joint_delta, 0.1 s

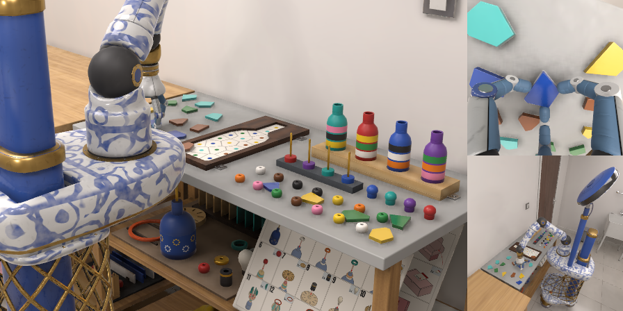R joints -25 49 27 99 -32 40 -6, 402 342 17, 0 0 -100, 27 96 0, 44, tips 0 -32 134, 25 14 132, -26 14 132. Torso joints 518. Base. Camera -812 -1275 708, 64 67 -36, 72 -69 0

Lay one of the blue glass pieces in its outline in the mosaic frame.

R514479497519519491526485t500501500i497500499m503499499 B500500500
